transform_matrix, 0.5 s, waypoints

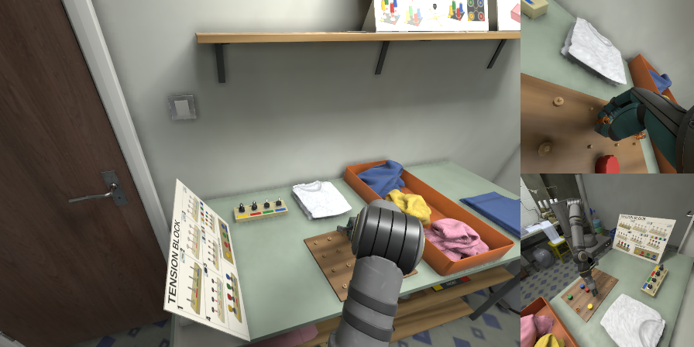R 461 -337 835, 0 0 -100, 86 -52 0, 7, tips 13 28 104, 20 48 105, 5 49 105. Base. Camera 25 134 1482, 80 -22 -56, -27 -96 0
matrix: 0.517 0.856 0.004 0.461 0.856 -0.516 -0.002 -0.337 0.000 0.005 -1.000 0.835; gripper: 0.007; thumb: 0.013 0.028 0.104; index: 0.020 0.048 0.105; middle: 0.005 0.049 0.105
base: 0.000 0.000 0.000

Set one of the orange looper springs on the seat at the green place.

matrix: 0.438 0.899 0.000 0.490 0.899 -0.438 0.000 -0.305 -0.001 0.000 -1.000 0.915; gripper: 0.000; thumb: 0.013 0.038 0.101; index: 0.019 0.042 0.103; middle: 0.005 0.044 0.103
